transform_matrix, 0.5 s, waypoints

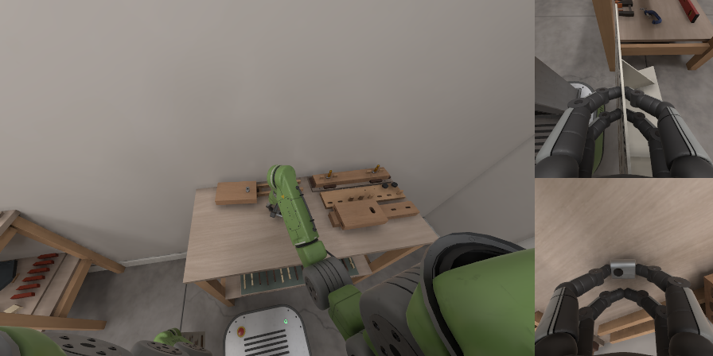R 501 -141 880, 12 -7 -99, 53 85 0, 28, tips 19 -23 146, 18 21 146, -18 6 141, -18 -6 141. L -34 346 522, -70 3 -71, 6 100 -2, 0, tips 18 3 145, 18 -9 145, -18 -9 145, -18 4 145. Base. Camera 109 -13 1555, 65 -11 -75, -17 -98 0
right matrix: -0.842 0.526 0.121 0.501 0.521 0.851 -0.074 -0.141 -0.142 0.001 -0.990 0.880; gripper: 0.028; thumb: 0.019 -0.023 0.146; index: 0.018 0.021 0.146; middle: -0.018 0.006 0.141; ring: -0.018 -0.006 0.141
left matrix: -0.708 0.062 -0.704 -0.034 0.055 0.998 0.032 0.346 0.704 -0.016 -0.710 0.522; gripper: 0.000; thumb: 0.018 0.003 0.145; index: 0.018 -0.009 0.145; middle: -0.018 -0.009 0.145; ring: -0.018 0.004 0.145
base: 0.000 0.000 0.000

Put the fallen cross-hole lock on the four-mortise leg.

right matrix: -0.842 0.526 0.121 0.501 0.521 0.851 -0.074 -0.141 -0.141 0.001 -0.990 0.902; gripper: 0.014; thumb: 0.019 -0.017 0.145; index: 0.018 0.014 0.145; middle: -0.018 0.015 0.145; ring: -0.018 -0.016 0.145
left matrix: -0.708 0.062 -0.703 -0.034 0.055 0.998 0.033 0.346 0.704 -0.015 -0.710 0.522; thumb: 0.018 -0.023 0.127; index: 0.017 0.028 0.119; middle: -0.019 0.028 0.118; ring: -0.019 -0.027 0.124
